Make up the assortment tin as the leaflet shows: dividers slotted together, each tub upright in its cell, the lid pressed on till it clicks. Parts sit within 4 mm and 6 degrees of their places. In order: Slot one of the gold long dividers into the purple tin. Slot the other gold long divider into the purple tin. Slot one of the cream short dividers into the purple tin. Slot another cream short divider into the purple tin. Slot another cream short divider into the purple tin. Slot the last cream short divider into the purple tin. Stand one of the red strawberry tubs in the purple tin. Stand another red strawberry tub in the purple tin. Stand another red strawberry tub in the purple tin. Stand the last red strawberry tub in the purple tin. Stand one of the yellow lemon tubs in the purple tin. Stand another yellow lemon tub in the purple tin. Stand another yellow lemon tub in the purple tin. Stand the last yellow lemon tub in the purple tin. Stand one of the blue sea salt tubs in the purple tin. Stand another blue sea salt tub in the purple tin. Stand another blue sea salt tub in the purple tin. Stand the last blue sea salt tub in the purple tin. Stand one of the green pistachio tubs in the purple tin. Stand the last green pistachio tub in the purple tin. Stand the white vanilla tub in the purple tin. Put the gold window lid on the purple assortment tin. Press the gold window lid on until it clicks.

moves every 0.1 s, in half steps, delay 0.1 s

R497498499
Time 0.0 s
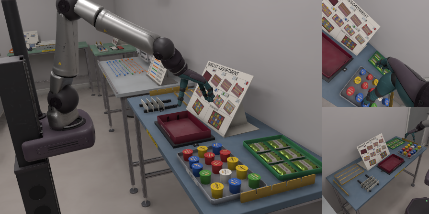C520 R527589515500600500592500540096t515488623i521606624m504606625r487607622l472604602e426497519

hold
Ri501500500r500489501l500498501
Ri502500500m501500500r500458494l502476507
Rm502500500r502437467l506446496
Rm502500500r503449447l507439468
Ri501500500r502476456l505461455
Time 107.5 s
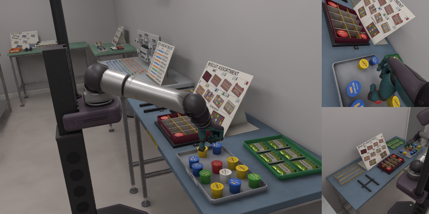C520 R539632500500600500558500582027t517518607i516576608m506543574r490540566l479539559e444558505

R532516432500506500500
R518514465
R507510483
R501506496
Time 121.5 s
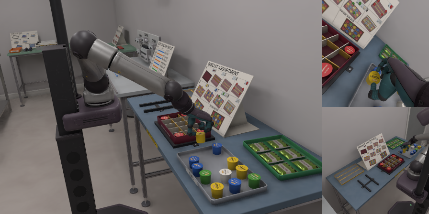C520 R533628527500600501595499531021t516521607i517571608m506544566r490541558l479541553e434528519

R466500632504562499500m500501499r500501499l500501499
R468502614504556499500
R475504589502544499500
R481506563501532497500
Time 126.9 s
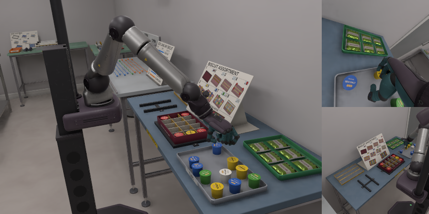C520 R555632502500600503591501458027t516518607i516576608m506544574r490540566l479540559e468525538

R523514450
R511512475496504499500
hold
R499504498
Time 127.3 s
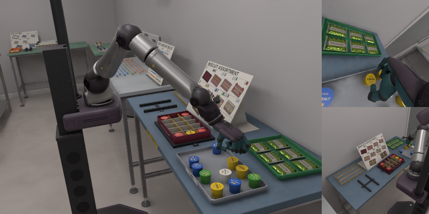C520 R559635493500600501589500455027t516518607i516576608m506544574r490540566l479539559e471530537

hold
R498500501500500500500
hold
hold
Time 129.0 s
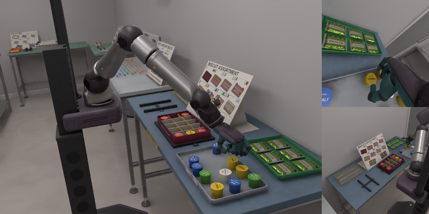C520 R559638493500600500589500455029t516517607i516578607m506544574r490540566l479539559e472532536

R498524501
R498514501
hold
hold
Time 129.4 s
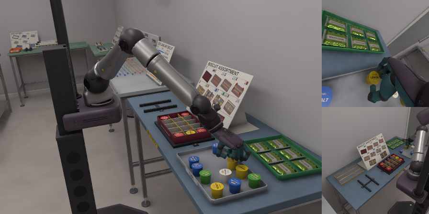C520 R559642493500600500589500455029t516516607i516578608m506544574r490540566l479539559e473533536

hold
hold
Rt500505500i500495500
hold
Ri501495500
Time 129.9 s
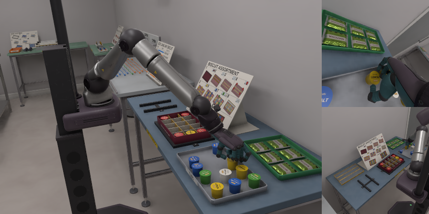C520 R559642493500600500589500455026t516518607i516575608m506544574r490540566l479539559e473534536

Rt501503500i501495500
Ri501495500
Rt500498500i500499500
Rt500501499i500498499m500500499r500500499l500500499
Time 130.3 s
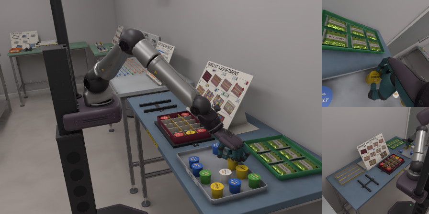C520 R559642493500600500589500455021t517521607i517571608m506544574r490540566l479539559e473534536

Rt500503499i500498499m500500497r500500497l500500497
R496488501t500503499i500495499
R496474501t500504499i501495499m500500497r500500497
R496448508m500500497r500500497l501501498
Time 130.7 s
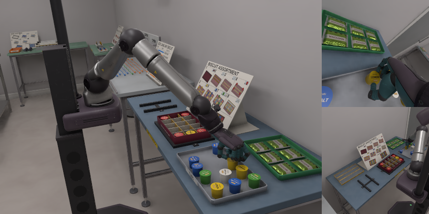C520 R559642493500600500589500455021t517521607i517571608m506544572r490540564l479539557e473533536

R495420516499502498500m500500497r500500497l501501498
R485412545499504498500m500500497r500500497l500501498
R472430585500508500500
R461454623500510500500m500500497r500501498l500500498
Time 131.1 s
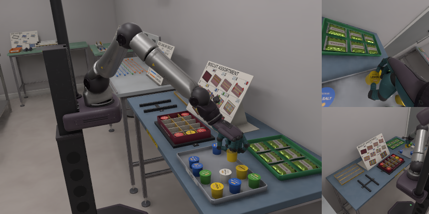C520 R558631496501600500589499453021t517521607i517571608m506544568r490540560l479540554e470524543

R452478647502514499500
R449490658502514499500
R446496661502516499500m500501499r499501499l500501499
R446496661502514499500
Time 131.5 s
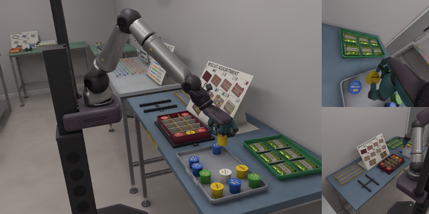C520 R551627519501600501585499448021t517521607i517571608m506544565r490541558l479540553e470513565

R448496661501514497500
R449496656501514497500
R450498654502514499500
R451498651502514499500
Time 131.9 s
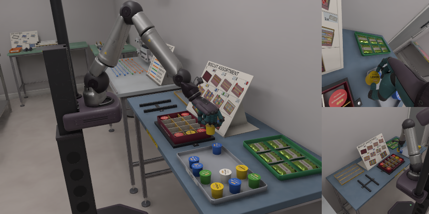C520 R544627541502600501581499442022t517521607i517571608m506545565r490541558l478541552e469509585

R453498649502514499500
R454498648502514499500
R454500648502512499500
R456504641499512498500
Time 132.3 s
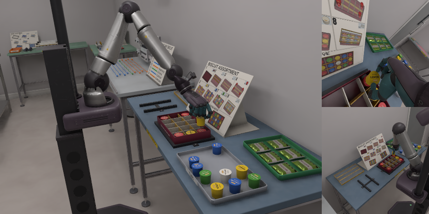C520 R535627568503600502576499435022t517521607i517571608m506545565r490541558l478541552e460511619

R463508616500510500500
R473512585
R484512547
R492512522
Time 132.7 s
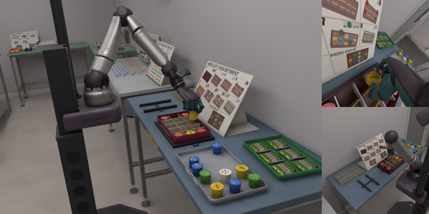C520 R530628586504600502572499431022t517521607i517571608m506545565r490541558l478541552e452516636

hold
R498504501
hold
hold
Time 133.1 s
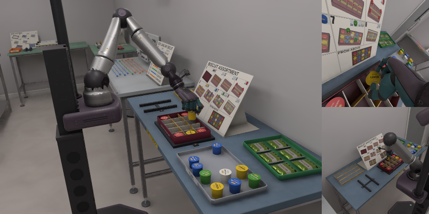C520 R529629588503600502572499431022t517521607i517571608m506545565r490541558l478541552e452517636

hold
hold
hold
R501500496
R500500494
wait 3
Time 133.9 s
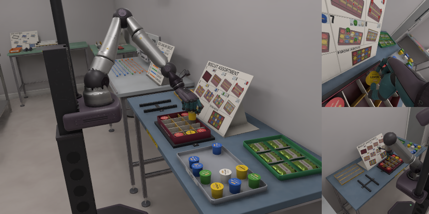C520 R530630587503600502572499431022t517521607i517571608m506545565r490541558l478541552e452517636

hold
R499508498506502492500
R499520498511502488500
R497534497511502488500
R497542497
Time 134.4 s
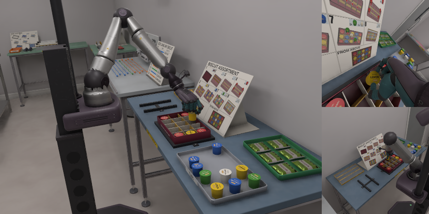C520 R530631587507600505572498430022t517521607i517571608m506545565r490541558l478541552e454516633

R497546499
R499546498
R499538498
R499528498
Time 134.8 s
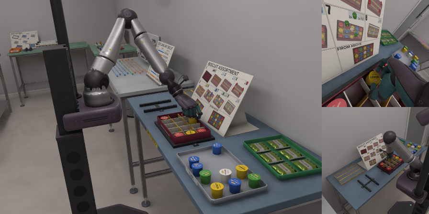C520 R530639587509599507571498430022t517521607i517571608m506545565r490541558l478541552e460519633

R497516499
hold
hold
hold
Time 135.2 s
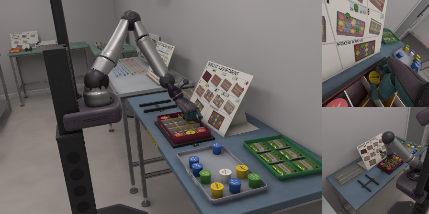C520 R530641587509599507571498430022t517521607i517571608m506545565r490541558l478541552e462520633

R499500498t500503499i500496498
Rt500501500i500499500
Rt500499500i500501500
Rt499496500i500503500
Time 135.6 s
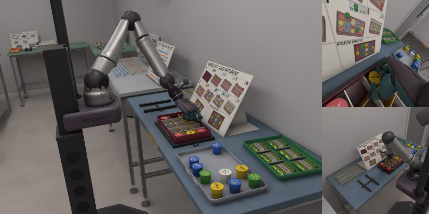C520 R530641587509599507571498430022t517521607i517571608m506545565r490541558l478541552e462520633

Rt498495500i500505500
Ri500504500
hold
Rt501498500
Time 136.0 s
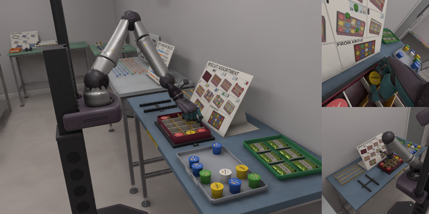C520 R530641587509599507571498430028t515517607i517576608m506545565r490541558l478541552e462520633

R497498499
R497484499
R500468494
R508450468t500501500m500500502r500500502l500499501
R518442435499500503500i499500500m500499505l500500503
R531452397t500502500m500500506r501497504l500500503
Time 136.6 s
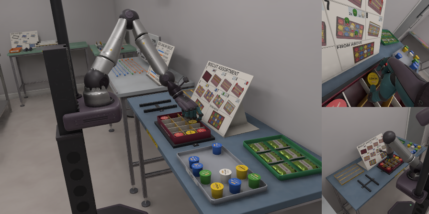C520 R530637586509599507571498430029t516516607i517576608m506545566r490541559l478541553e460516629

R539470369497498503500m500500506r501498504l500499503
R543486351497498503500m500500504l500499503
R547492343497498503500m500499503r500500502
R547494339497500503500r499501503l501499503
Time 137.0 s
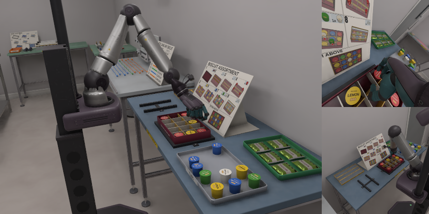C520 R537632566507600506572499431027t516518607i516576608m506544573r491539563l478540557e468512609

R547496337497500503500
R547498337497500503500
R545498337
R545498339497500503500
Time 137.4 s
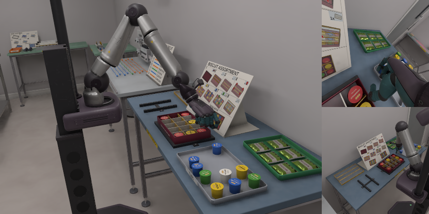C520 R545632541504600504572500431026t516518607i516576608m506543574r490540566l479539559e475513587

R545498339
R545498339496500501500
R545498339496500501500
R545498339497498503500
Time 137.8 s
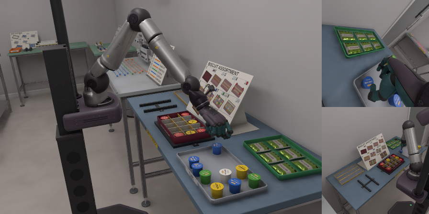C520 R552632515503600503572500431026t516518607i516576608m506543574r490540566l479539559e479519566

R545498344497498503500
R542502349
R538506361496500501500
R530510389
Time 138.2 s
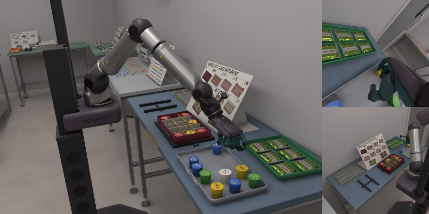C520 R560632490500600501573501432026t516518607i516576608m506543574r490540566l479539559e481530549

R521514423
R511514458
R503510482
R500506494
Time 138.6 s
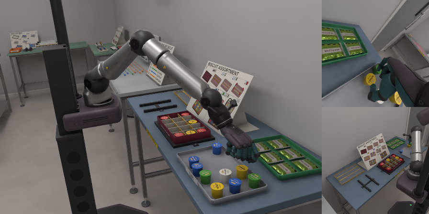C520 R564635478500600501573500432026t516518607i516576608m506543574r490540566l479539559e482538542

hold
hold
hold
hold
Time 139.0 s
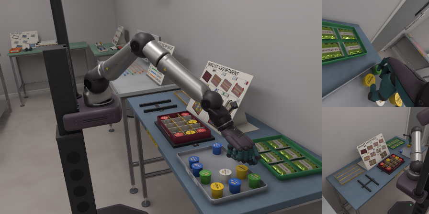C520 R564635477500600500573500432026t516518607i516576608m506543574r490540566l479539559e483538542

hold
R497498503
R495498504
R496498506
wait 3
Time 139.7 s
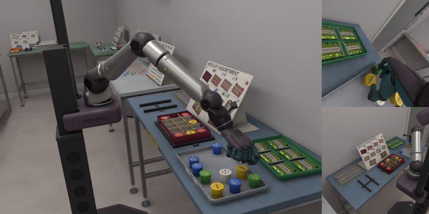C520 R564635478500600500573500432026t516518607i516576608m506543574r490540566l479539559e483538543

R496504501t500498500i500502499
R496512501
R496524501
R496532501
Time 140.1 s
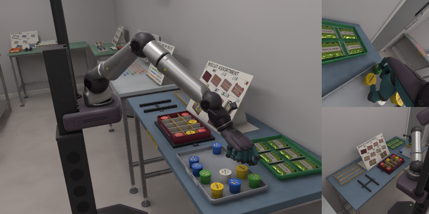C520 R564636478500600500573500432029t516516607i516577607m506543574r490540566l479539559e483538542

R496532501498500501500
R496524501
hold
hold
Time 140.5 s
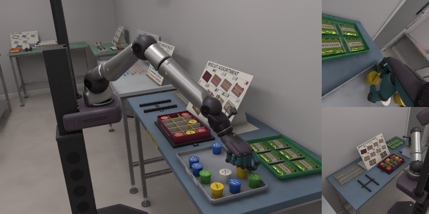C520 R563642478500600499573500432029t516516607i516578607m506543574r490540566l479539559e484541542

R498500501
hold
hold
Rt500505499i500495500
hold
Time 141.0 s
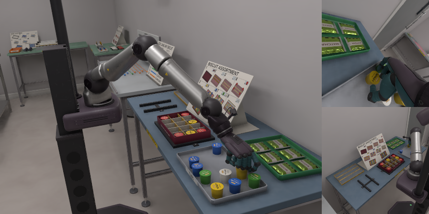C520 R563642478500600499573500432028t516517607i516577607m506543574r490540566l479539559e484541542

hold
Rt501503500i501495500
hold
Rt500502500i500495500
Rt499499500i500499500
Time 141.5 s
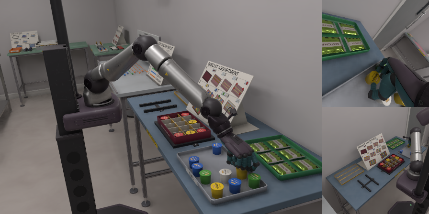C520 R563642478500600499573500432021t517521607i517571608m506543574r490540566l479539559e484541542

Rt499502499i500497499m500500497r500501498l500500498
R499496503t500503499r500500497
R499484503t501505499i501496499m500500497l501500497
R497466503i501495499m500500497r500500497
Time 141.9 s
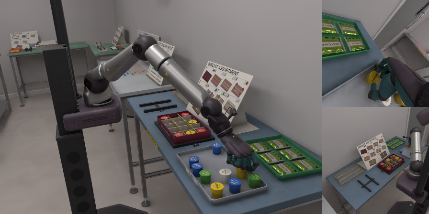C520 R563642478500600499573500432021t516521607i517571608m506543571r490540563l478539557e484541542

R494438506t500504499m500500497r500500497l501501498
R487416517m500500497l500500498
R472420547m500500497r500500497l500500498
R449438582502500499500
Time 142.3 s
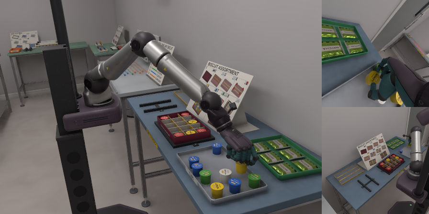C520 R563635479500600499573500432021t517521607i517571608m506543568r490540561l479540555e482536544

R432464613m500501498r500501498l500501498
R420480628
R417492637502500499500
R414496640m500500499r500501499l500501499
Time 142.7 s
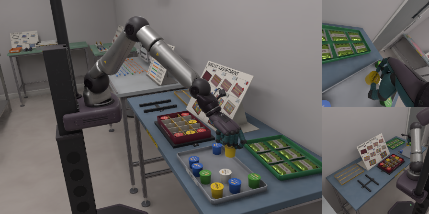C520 R553627496501600500573499432021t517521607i517571608m506544565r490541558l478540553e475519558

R414498640501500497500
R414498640
R414500640502502499500
R414500640502502499500
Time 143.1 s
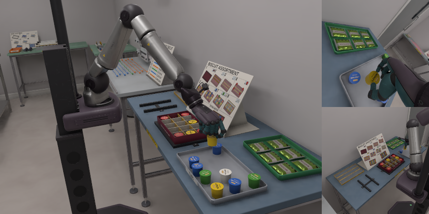C520 R540627518502600500573499432021t517521607i517571608m506544565r490542558l478541552e469510575

R414500640
R416498640502500499500
R417498637502500499500
R418498635
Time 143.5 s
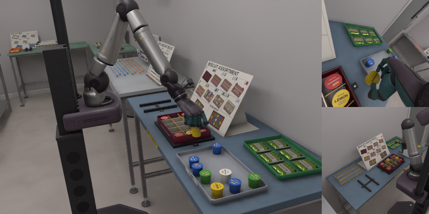C520 R528627538503600501572499431021t517521607i517571608m506544565r490542558l478541552e464506590

R420500628502502499500
R424500625
R427502621502500499500
R428504619
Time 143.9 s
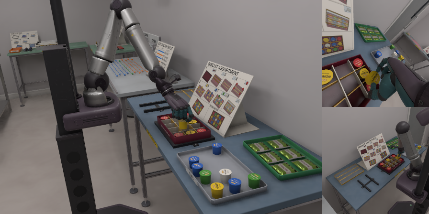C520 R514627561503600501572499430021t517521607i517571608m506544565r490542558l478541552e451504615

R436508604502500499500
R451510580
R470512548
R485512524
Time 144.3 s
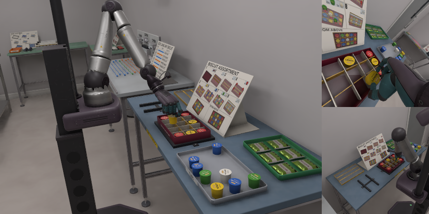C520 R504628577504600502572499430021t517521607i517571608m506544565r490542558l478541552e439507629

hold
R498506501
R499502498
hold
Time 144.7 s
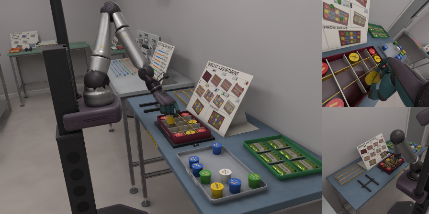C520 R503629579504600502572499430021t517521607i517571608m506544565r490542558l478541552e439508630

hold
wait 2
R501500496
hold
hold
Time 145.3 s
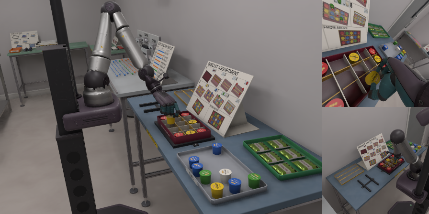C520 R503630579504600502572499430021t517521607i517571608m506544565r490542558l478541552e440508630

hold
R499502498
R499508498498500501500
R499518498496500501500
R499532498
